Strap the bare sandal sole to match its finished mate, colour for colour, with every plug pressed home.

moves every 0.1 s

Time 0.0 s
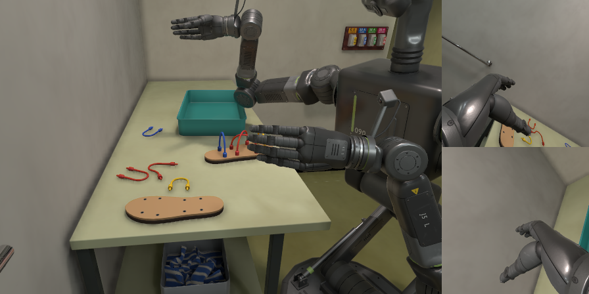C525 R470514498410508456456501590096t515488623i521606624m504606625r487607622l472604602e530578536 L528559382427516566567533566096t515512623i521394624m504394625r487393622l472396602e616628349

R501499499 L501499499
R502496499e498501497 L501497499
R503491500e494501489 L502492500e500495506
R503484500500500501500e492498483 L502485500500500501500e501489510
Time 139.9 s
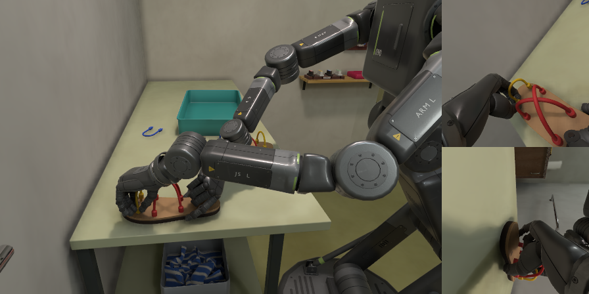C525 R483615400425564487517500401047t514505624i515589626m507545563r490542556l478541551e551542486 L456609390481598508591520465002t515461624i521441626m504447625r488450621l472448610e562565359

L503512499499500498500t502483494i499511496m500505498
L504513499t502481493i499513496
L504515499
L504517499499500498500r500501500
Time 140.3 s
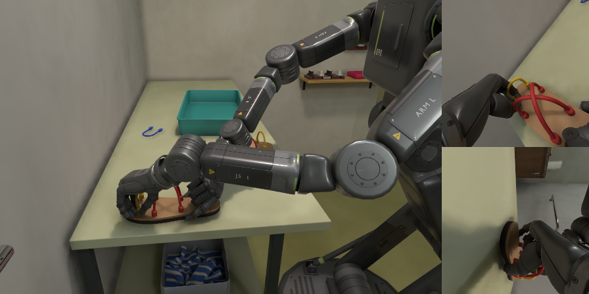C525 R483615400425564487517500401047t514506625i515589626m507545563r490542556l478541551e551542485 L456610390482598508591520465000t515459623i522440626m504448625r488450621l472448610e562565359

L503517499i499514495m501505498l500501500
L502513499
L502508500499500498500
L501504501499500499500
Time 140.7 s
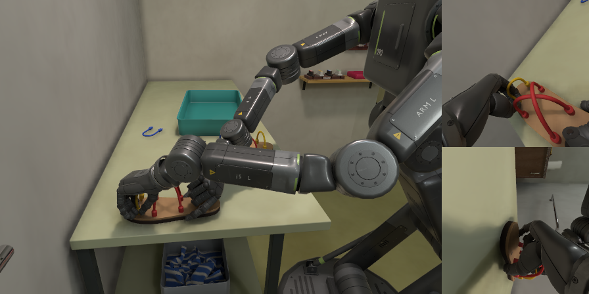C525 R483615400425564487517500401047t514506625i515589626m507545563r490542556l478541551e551542485 L456610390482598508591520465000t515459623i522440626m504448625r488451621l472449610e561565359

L500500502500500500500
L500499502
hold
hold
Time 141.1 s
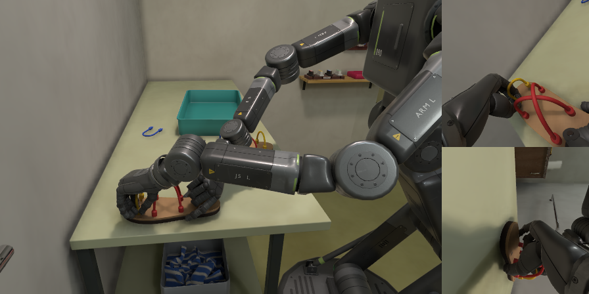C525 R483615400425564487517500401047t514505625i515589626m507545563r490542556l478541551e551542485 L456610390482598509591520465000t515460624i522440626m504448625r488451621l472449610e562565359

L501499501
hold
hold
hold
L501499501
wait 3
Rt504521499i501481500r500501499 Li498514495m500505498
Lt502486494i498512496m500503498r500498500l500498500
L500501501499501500500t501498498i499503498m500494500r500492501l499493500
L500501501t500511500i499494499m500491500r500483500l499485501
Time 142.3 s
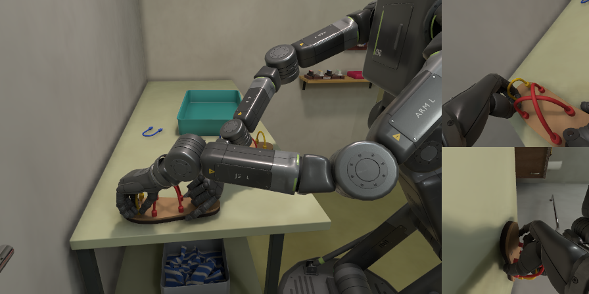C525 R483615400425564487517500401047t514505625i514589626m507545563r490543556l478541551e551542486 L456610390482598508591520465002t515460623i522440626m504447625r488448622l472447610e562565359

L500500501500500500500t500514501i500492499m500485501r500487500l500484500
L501498501t500515502i499492500m500487501r500492499l501490499
L501495501t500513501i500496500m500491500r500495500l501494499
L502489501t501512501i500499500m500497500
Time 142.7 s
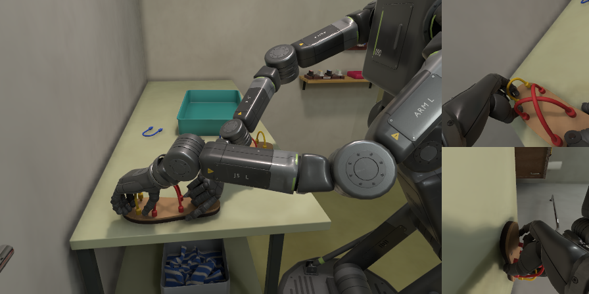C525 R483615400425565487517500402047t514505625i514589626m507545563r490543556l478541551e551542486 L455610390482598509591520465025t514472624i521431625m504432625r487434621l472431609e561565359

L502480501t501510501
L502467501i500501500m500501500
L501458501t502503500
L501456501t501499500
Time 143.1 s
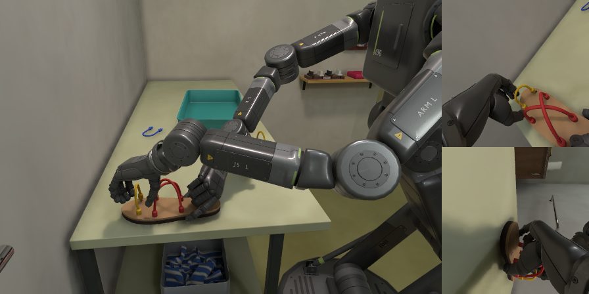C525 R483615400425564487518500402047t515506625i514589626m507545563r490543556l478541551e551542486 L456600390482598509591520465034t515481625i521432625m504432625r487432622l472430609e561564357

L501461501t500495500
L501470500t500494500
L500479500
L501489501
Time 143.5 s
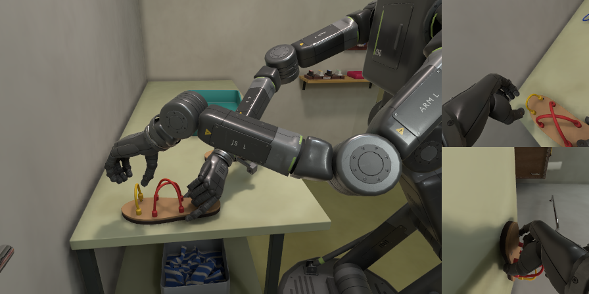C525 R483615400425564486518500402047t514506625i514589626m507545563r490543556l478541551e551542486 L456588390482598508591520465028t515475625i521432625m504432625r487432622l472430609e559561355

hold
hold
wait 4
L500500501
hold
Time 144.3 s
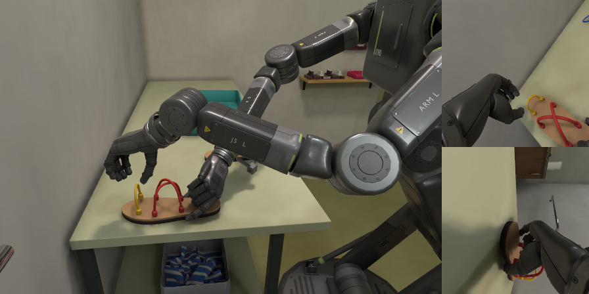C525 R483615400425564486518500402047t514506625i514589626m507545563r490543556l478541551e551542486 L456587390482598509591520465027t516475625i521432625m504432625r487432622l472430609e559560355

L501499501
hold
hold
L500501505
L500503510500502500500
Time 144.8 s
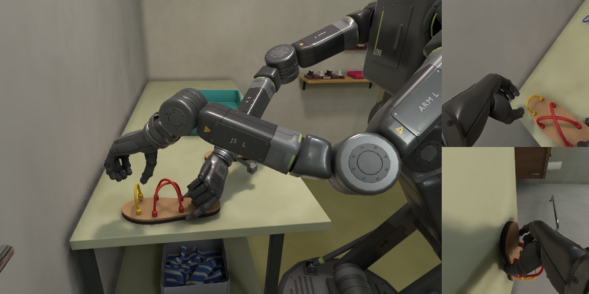C525 R483615400425564487518500402047t514505625i514589626m507545563r490543556l478541551e551542486 L455588391482598509591520465027t515475625i521432625m504432625r487432622l472430609e559560355

L499509518500504499500
L498514522499505499500
L498521524499506499500
L498525521500506499500
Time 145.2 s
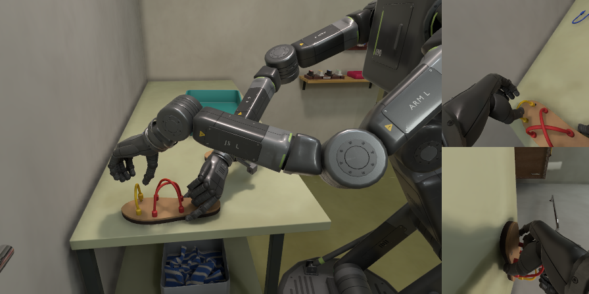C525 R483615400425565486518500402047t514506625i514589626m507545563r490543556l478541551e551542486 L455594399484598509589518458027t515475625i521432625m504432625r487432622l472430609e557561360

L499528514500505499500
L499526509500503499500
L500522504
L500516502
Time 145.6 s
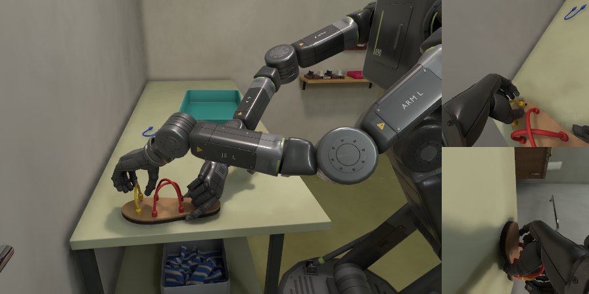C525 R483615400425565486518500402047t514506625i514589626m507545563r490543556l478541551e551542486 L454604402486598510588517455027t515475625i521432625m504432625r487432622l472430609e556561364

L501511501
L501506501
hold
hold
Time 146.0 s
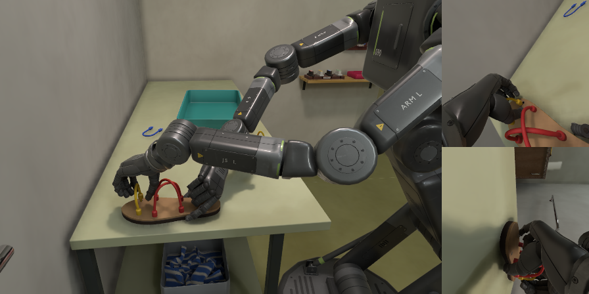C525 R483615400425564486518500402047t514506625i514589626m507545563r490543556l478541551e551542486 L454607402486598510588517455027t515475625i521432625m504432625r487432622l472430609e556562365

hold
L501499500500501500500t500497500i500502500m500503500r500503500l500503500
Lt500495500i500504500m500505500r500505500l500505500
L501499500t499495500i500504500m500505500r500505500l500505500
Lt499495500i500504500m500505500r500505500l500505500
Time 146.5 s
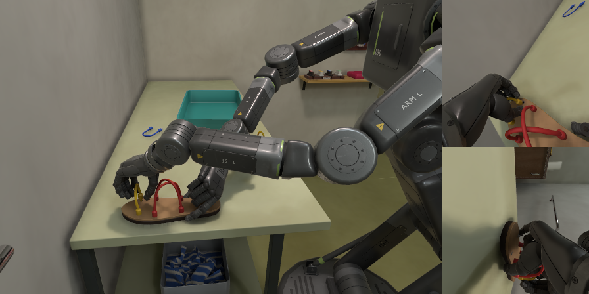C525 R483615400425564486518500402047t514506625i514589626m507545563r490543556l478541551e551542486 L454607402486598510587517454018t515470625i521436625m504437625r487437622l472435609e556562365

Lt500495500i500504500m500505500r500505500l500505500
Lt500495500i500504500m500505500r500505500l500505500
L501499501t500495500i500504500m500505500r500505500l501506500
Lt500495500i500504500m500505500r500505500l501506500
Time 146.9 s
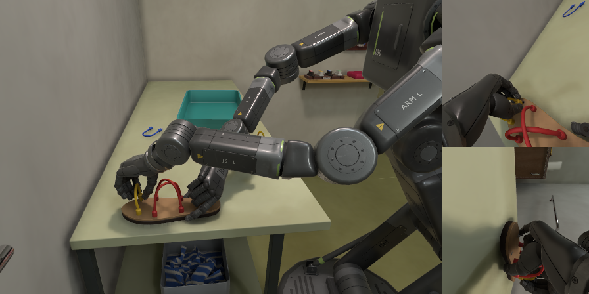C525 R483615400425564486518500402047t514506625i514589626m507545563r490543556l478541551e551542486 L454607402486598510587517454007t515464625i521441625m504443626r487443622l472442609e556562365

Lt500495500i500505500m500505500r500505500l500506500
Lt500496498i500502499m500501499l500503500
Lt501488496i499505498m500502498
Lt502481492i499508496m500504497
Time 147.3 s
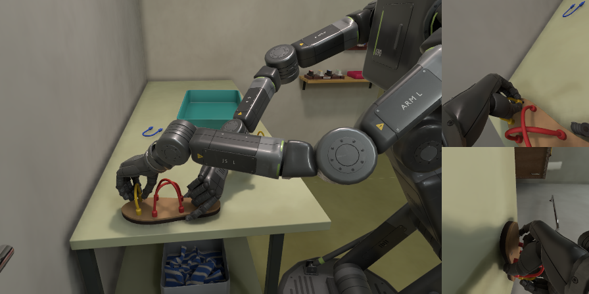C525 R483615400425564486518500402047t514506625i514589626m507545563r490543556l478541551e551542486 L454607402486598510587517454004t515462624i521442625m504444625r487447622l472446609e556562365

Lt502480492i499510496m500506497
Lt501488496i500508497m500504498
Lt501490496
hold
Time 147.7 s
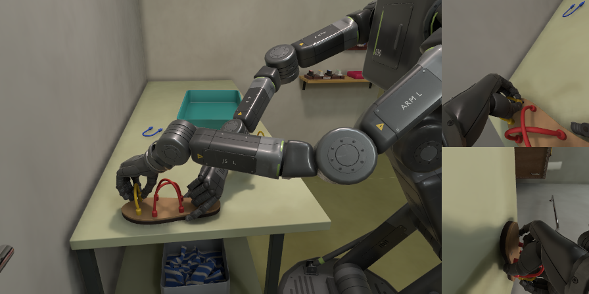C525 R483615400425564486518500402047t514506625i514589626m507545563r490543556l478541551e551542486 L454607402486598510587517454003t515461624i521442625m503444625r487448622l472446609e556562365

L501497501m501504498
L501496502499499500500
L500495503498499499500
L499495504497499498500
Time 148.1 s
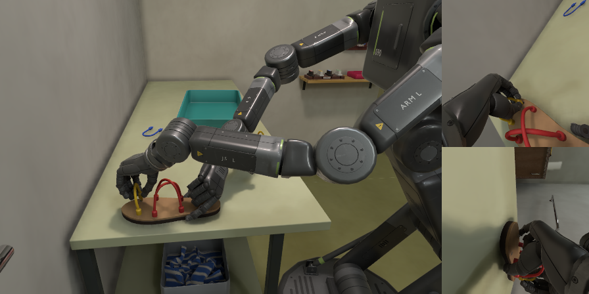C525 R483615400425564486518500402047t514506625i514589626m507545563r490543556l478541551e551542486 L454606402486599509588516455003t516461624i522442625m504444625r487448622l472446609e556562365

L499495504497500498500
L499495504
L500497503498500499500
Lt500487495i499509497
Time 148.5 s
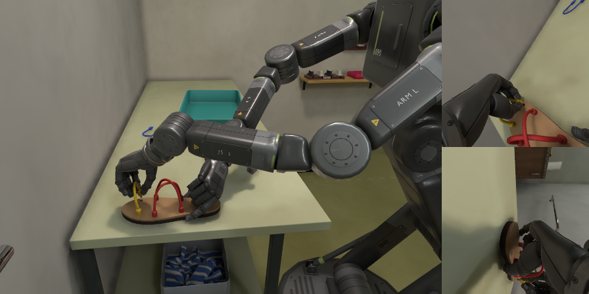C525 R483615400425564486518500402047t514506625i514589626m507545563r490543556l478541551e551542486 L453605403489599506588513454003t516461624i522442625m504444625r487448622l472446609e554560367

Lt500485495m500505498
Lt501483493i499510496
hold
L501498501499500501500i499511496m501506497r500501500
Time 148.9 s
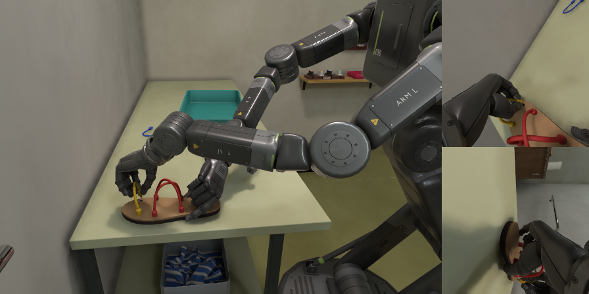C525 R483615400425564486518500402047t514506625i514589626m507545563r490543556l478541551e551542486 L453605404489599505588513454002t515461623i521442625m504444625r487448622l472446609e554560367

L502499501496500503500
L502501502492500504500
L503502503489500506500
L503503503489500505500
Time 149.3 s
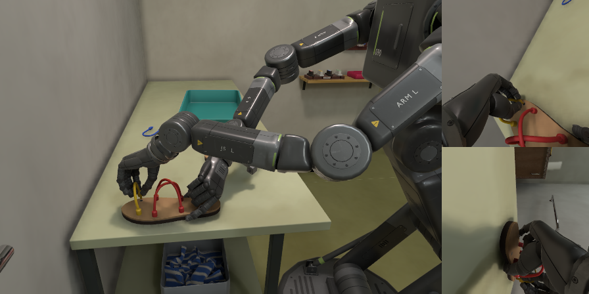C525 R483615400425564486518500402047t514506625i514589626m507545563r490543556l478541551e551542486 L454606404483598495587513453002t515461623i521442625m504445625r487448622l472446609e555561367

L503503502493500504500t502482493i499510497m500505498
L501502501
L501502501
hold
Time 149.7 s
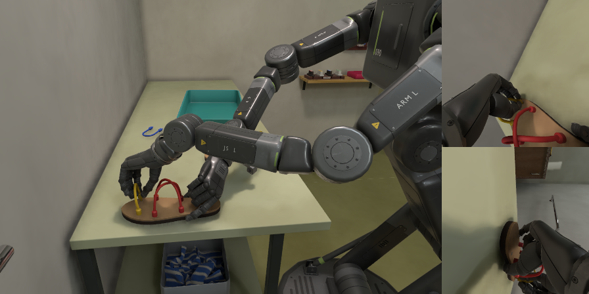C525 R483615400425564486518500402047t514506625i514589626m507545563r490543556l478541551e551542486 L454607404481598491587513453002t516460623i521441626m504444625r487448622l472446609e556563367

hold
hold
R501499501
hold
hold
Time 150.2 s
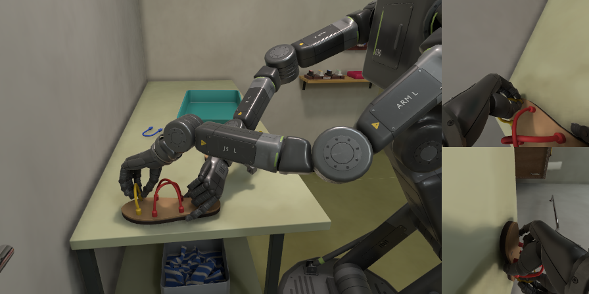C525 R483615400425565487517500402047t515506625i514589626m507545563r490543556l478541551e551542486 L454608404481598491587513453002t516460623i521441626m504444625r487448622l472446609e556563367

hold
Rt503518499i501484500 L501500502497500501500
R500500501t501507500i500493500 L502501502496500502500
Rt500499500i500501500 L503503502496500502500
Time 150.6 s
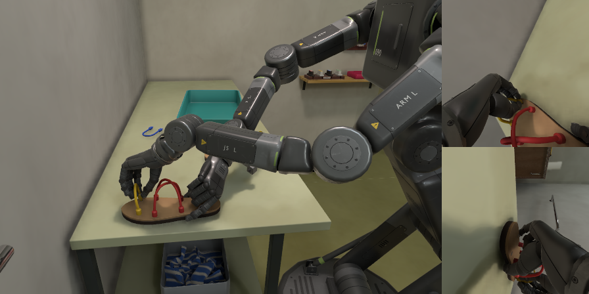C525 R483615400425565487517500402047t514505625i514590626m507545563r490543556l478541551e551542486 L454608404480597489587513452002t516460623i521441626m504444625r487448622l472446609e556563368

Rt500499500i500501500 L503506501497500501500
Rt500499500i500501500 L502508500
Rt500499500i500501500 L503510500498500499500
R500498501t501496500i500504500m500500501r500500501 L503511499
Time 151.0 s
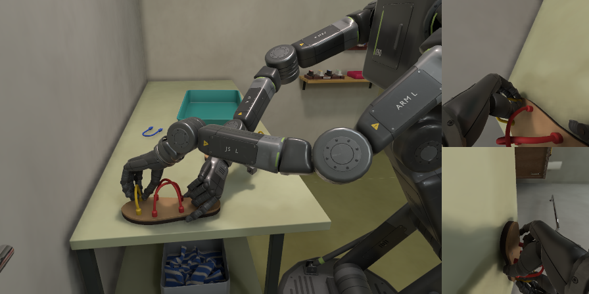C525 R483615400425565487517500402051t514503624i514592625m507545563r490543556l478541551e551542485 L454609404479597486587513452002t516460623i521441626m504444625r487448622l472446609e557564368

Rt502494500i501505500m500499505r500499502l501498503 L503512499499500498500
R501497501t501495500m500498507r500498506l500498505 L504514498
R503496501i501500500m500499507r500499504 L504517498
R512493503i500499500m500500506r500497504 L504518498
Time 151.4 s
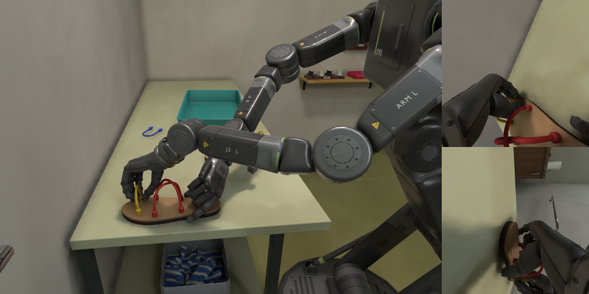C525 R484614400425564487517500401058t515497624i515597625m507543570r490541561l478539555e551542486 L454610404478597486587512452002t516460623i521441626m504444625r487448622l472446609e556563369

R525489505r500499505l501500502e500503529
R538485507e502508539 L503513499
R545482509m500500501l500500502 L502508500499500498500
R548480509i500501500l500500502 L502504500499500499500
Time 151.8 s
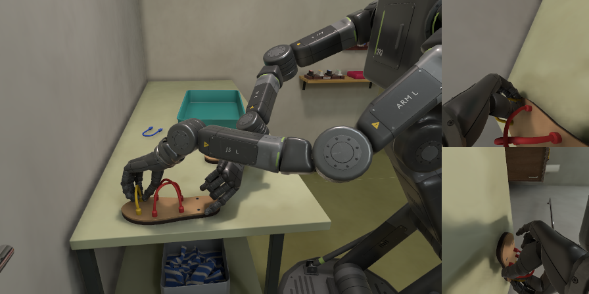C525 R496609402425564487517500401058t515497624i515596625m507544574r490540565l479539558e551544498 L454610404479597486587512452002t516460623i521441626m504444625r487448622l472446609e556564369

R547477508 L501501501500500500500
R541471506 L501501501
R531464505
R522458504
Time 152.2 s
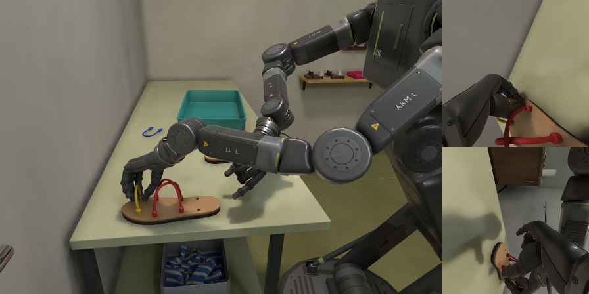C525 R512599405425564487517500402059t515497624i515597625m507544574r490540566l479539559e551543509 L454610404479597486587513452002t516460623i521441626m504445625r487448622l472446609e557564368

R517458503
R513463502
R509472502
R506484502
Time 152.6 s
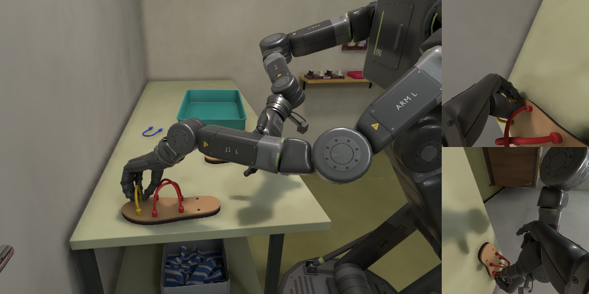C525 R516586406425564487517500402059t515497624i515597625m507544574r490540566l479539559e549534512 L454610404479597486587512452002t516460623i521441626m504445625r487448622l472446609e557564368

R503493501
hold
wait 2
L501499501
hold
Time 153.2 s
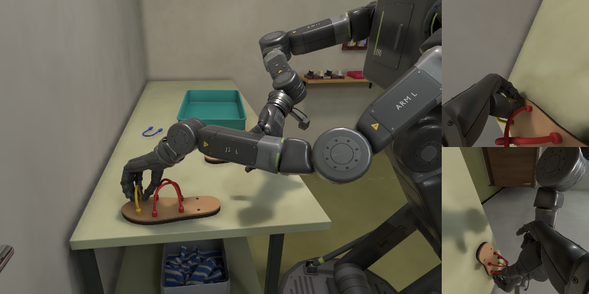C525 R517584406425565487517500402059t515497624i515597625m507544574r490540566l479539559e549533512 L454610404479597486587512452002t516460623i521441626m504445625r487448622l472446609e557564368

hold
L501499501
L501498501
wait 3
L501500501l500501500
L501502501t501491497i500506498m500500499r500495500l499496500
